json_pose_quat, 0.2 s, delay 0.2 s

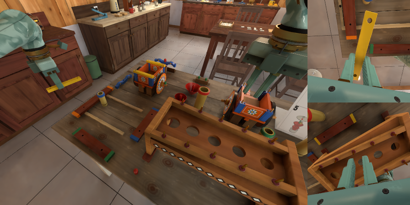R 432 -272 329, 0 0 -100, -72 -69 0, 16. L 587 397 233, 0 1 -100, -71 -70 0, 17. Base. Head 0 45. Camera 168 0 548, 71 0 -71, 0 -100 0
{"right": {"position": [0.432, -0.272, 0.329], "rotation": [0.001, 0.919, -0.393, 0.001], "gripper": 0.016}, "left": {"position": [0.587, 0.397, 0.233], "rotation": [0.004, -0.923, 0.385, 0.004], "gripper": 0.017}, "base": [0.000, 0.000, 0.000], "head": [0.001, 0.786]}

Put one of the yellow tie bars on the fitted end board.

{"right": {"position": [0.431, -0.272, 0.329]}, "left": {"position": [0.586, 0.397, 0.234], "gripper": 0.000}, "base": [0.000, 0.007, -0.225]}
